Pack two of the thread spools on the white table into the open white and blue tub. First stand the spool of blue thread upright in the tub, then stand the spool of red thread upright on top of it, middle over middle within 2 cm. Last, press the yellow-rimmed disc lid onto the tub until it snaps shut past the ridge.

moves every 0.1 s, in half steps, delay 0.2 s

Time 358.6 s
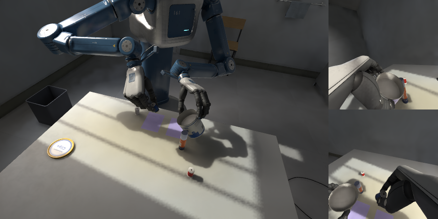C541 R497632404551586498474514404004t521547676i523581678m509564592r485560582l469559575e369590476 L541645408499575434441553561093t522491677i529374678m505380677r483383673l461378655e616639530

R613476497492472486500 L579484507491476481500e514494500
R613474497490472484500 L578484506491476481500e513494499
R613474497490472484500 L578486506491476481500r500501500e513494499
R615474498490474484500 L576486507489476480500e513492499
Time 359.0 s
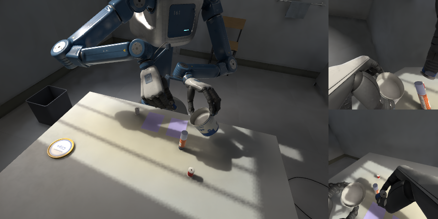C541 R519627403557582504492510401004t521547676i523581678m509564592r485560582l469559575e382605468 L557643409517571431439563549093t522492677i529374678m506380678r483382673l461378655e619638532

R615474498490474484500 L573486507491478481500e513492499
R612480498492474486500 L566486506492480483500e511492497
R600498501493480487500 L555488505493484484500t501470498r500499500e509494497
R586516506496486490500 L542488504493486487500e506494494
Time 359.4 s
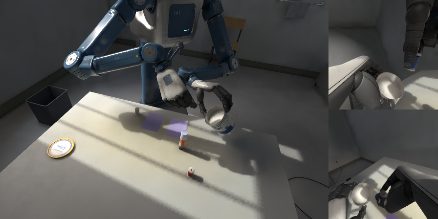C541 R541623403563577511512504401004t521547676i523581678m509564592r485560582l469559575e398615460 L573640410536563431440572535093t522492677i529374678m506380678r483383673l461378655e622637532

R563530511 L527492505
R541530511
R521520508 Lr500501500
hold
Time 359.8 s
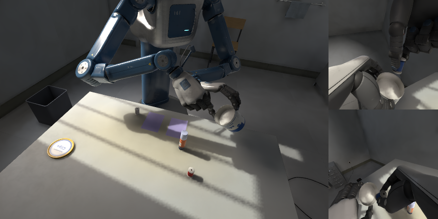C541 R559625403565574517524501403004t521547676i523581678m509564592r485560582l469559575e412622456 L583639410547558433443577527093t522492677i529374678m506380678r483382673l461378655e624636532

L500494503499498496500
hold
L500494503
hold
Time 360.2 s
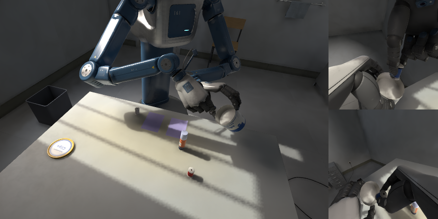C541 R562628404566573516523501403004t521547676i523581678m509564592r485560582l469559575e414624457 L583639410547558433443577527093t522492677i529374678m506380678r483383673l461378655e624636532

hold
R517514503 Lt500470498i501520500r500499500
R534530504499500499500
R545540504
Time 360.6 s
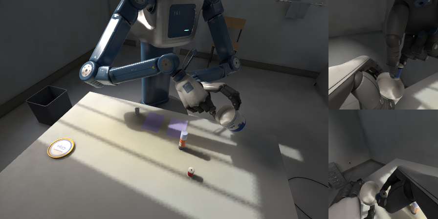C541 R562628404566573516523500403004t521547676i523581678m509564592r485560582l469559575e414624457 L583639410548557433443578527093t522492677i529374678m506380678r483383673l461378655e624636532

R547538502
R544536502 Li499519499r500501500
R542536504
R535530505
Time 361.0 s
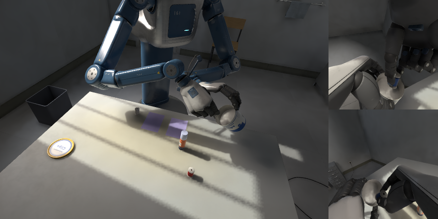C541 R569635404566573516524500403004t521547676i523581678m509564592r485560582l469559575e421630459 L583639410548557433443578527093t521492677i530374678m506380678r483382673l461378655e624636532

R530524508
R522522506t502507498i501495499 Lt502469498r500499500
R521520508
R514510506
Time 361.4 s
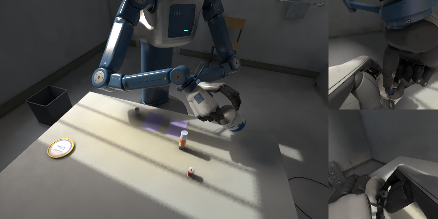C541 R577642404566573516524500403004t521547676i523581678m509564592r485560582l469559575e427634460 L583639410548557433443578527093t521492677i529374678m506380678r483383673l461378655e624636532

Rt500505499i500495499
R500498503t500501500i500498500 Lr500501500
Rt500499500i500500499
hold
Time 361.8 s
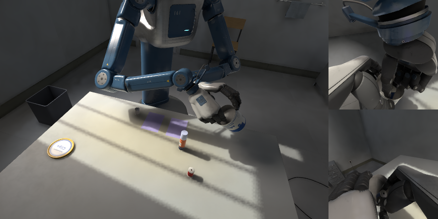C541 R580645404566573516523500403004t522548676i523582679m509564592r485560582l469559575e430636461 L583639410548557433443578527093t521492677i529374678m506380678r483382673l461378655e624636532

Rt500499500i500501500
Rt500498500i500501500 Lr500499500
Rt499496500i499503500
Rt499491500i499509499m500500503r500499503l500499502
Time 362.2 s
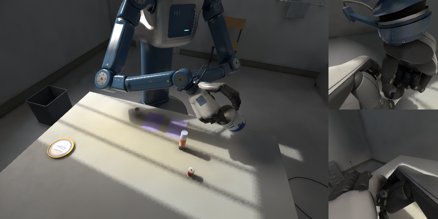C541 R579645404566573516523500403005t522547676i523583678m509564591r485560582l469559575e430636461 L583639410548557433443578527093t521492677i529374678m506381678r483383673l461378655e624636532

Rt499489500r501497505l501498505 L500494503497500497500
Rt498489501i499505500m500497507r501496505l500499505 Lr500501500
Rt498489501m500499505r500497505l500501504
Rt497490502m500500503r500500503l500500502
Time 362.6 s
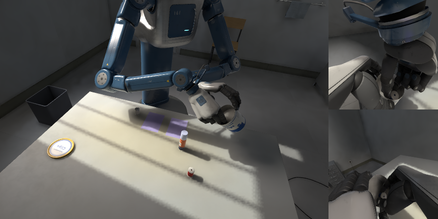C541 R580645404566573516523500403010t523545675i522589678m509564593r485559584l469558576e430636461 L583639410548557433443578527093t520492677i529375678m506381678r483382673l461378655e624636532

Rt497490502m500500503r500500503l500500502
Rt497490502m500500503r500500503 Lt505468498r500499500
Rt497490502i500499500m500500503r500500503l501500502
Rm500500503
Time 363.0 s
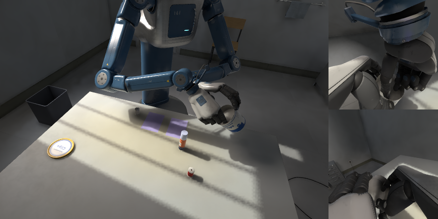C541 R580645404567573516523500403015t522541676i522592678m509562599r486556590l469557581e430636461 L583639410548557433444578527093t519493677i529375678m506381678r483383673l461378655e624636532

Rm499500503r500501502l501499501
Rt497490502m499500503l500499501 Lt506468498r500501500
R503494509m500500503l500499501
R510486510t497489501
R503472509l501499501
